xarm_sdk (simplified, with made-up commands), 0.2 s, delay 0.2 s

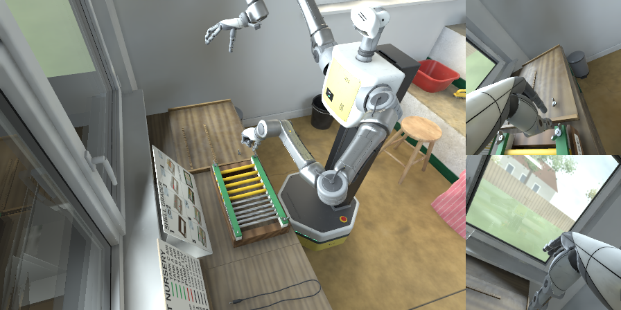R 589 -355 492, 43 0 -90, 89 -15 43, 104, tips 9 -10 133, 25 112 135, 7 113 135, -11 113 131. L 532 6 143, 0 0 -100, -36 93 0, 5, tips 16 -35 134, 17 -66 135, 7 -47 80, -11 -43 71. Base. Camera 894 896 1101, -20 -66 -73, -96 28 0
right.set_servo_cartesian([589.1, -354.5, 492.5, 154.7, -3.7, 82.3])
right.set_gripper_position(850)
right.move_thumb(8.7, -10.1, 133.0)
right.move_index(24.9, 112.3, 134.9)
right.move_middle(6.5, 112.7, 135.3)
right.move_ring(-11.4, 113.2, 131.3)
left.set_servo_cartesian([532.4, 6.5, 142.6, -179.9, 0.0, -158.6])
left.set_gripper_position(41)
left.move_thumb(16.0, -35.3, 134.1)
left.move_index(16.9, -65.9, 135.4)
left.move_middle(6.7, -47.2, 80.2)
left.move_ring(-10.9, -43.5, 71.1)
base.move(0.0, 0.0, 0.0)

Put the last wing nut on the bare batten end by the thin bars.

right.set_servo_cartesian([589.2, -354.7, 492.3, 154.7, -3.7, 82.3])
right.move_thumb(8.8, -9.9, 133.1)
right.move_index(24.9, 112.2, 134.9)
right.move_middle(6.5, 112.7, 135.4)
right.move_ring(-11.4, 113.0, 131.4)
left.set_servo_cartesian([533.1, 5.8, 142.5, -180.0, 0.0, -157.1])
left.set_gripper_position(40)
left.move_thumb(16.3, -35.1, 134.2)
left.move_index(17.3, -66.0, 135.1)
left.move_middle(6.6, -47.1, 80.2)
left.move_ring(-10.5, -43.4, 70.7)
base.move(0.0, -0.1, 0.0)
